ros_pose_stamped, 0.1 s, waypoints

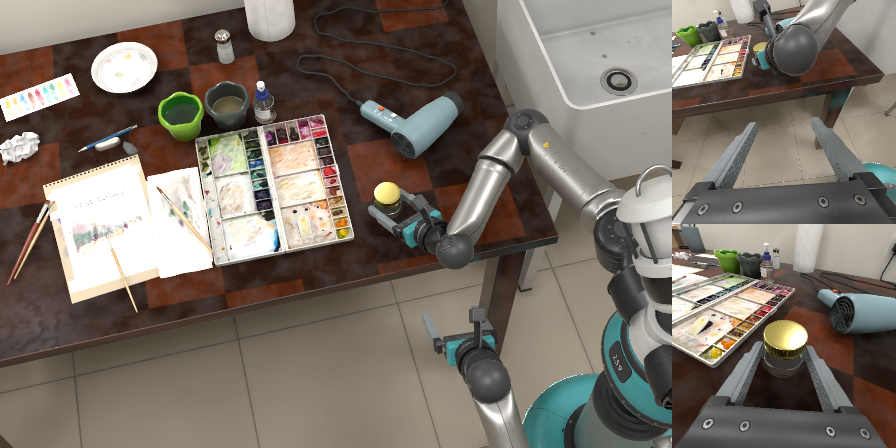R 367 -473 27, 34 -84 -42, -93 -36 -2, 61. L 325 -176 76, 0 -82 -58, -100 5 -6, 80. Camera 640 553 1686, -8 -52 -85, -97 22 -4
right_pose: {position: {x: 0.3667, y: -0.4734, z: 0.0267}, orientation: {x: 0.694, y: -0.479, z: 0.448, w: 0.297}}
right_gripper: {position: 0.0607}
left_pose: {position: {x: 0.3249, y: -0.1762, z: 0.0760}, orientation: {x: 0.604, y: -0.652, z: 0.335, w: 0.314}}
left_gripper: {position: 0.0800}

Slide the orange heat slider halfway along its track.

right_pose: {position: {x: 0.3664, y: -0.4729, z: 0.0269}, orientation: {x: 0.694, y: -0.480, z: 0.448, w: 0.297}}
right_gripper: {position: 0.0509}
left_pose: {position: {x: 0.3246, y: -0.1764, z: 0.0757}, orientation: {x: 0.603, y: -0.652, z: 0.334, w: 0.314}}
